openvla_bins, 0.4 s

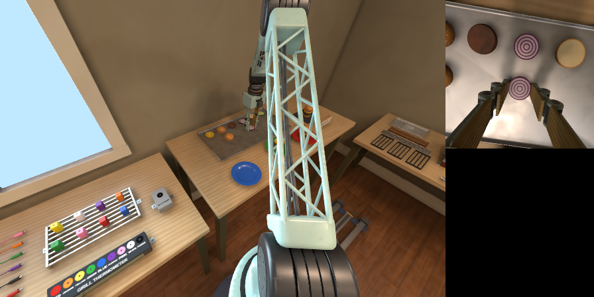R 190 -156 1222, 0 72 69, 82 -40 41, 50. Camera 765, 0 -72 -69

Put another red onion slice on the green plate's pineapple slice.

129 119 118 128 128 128 72
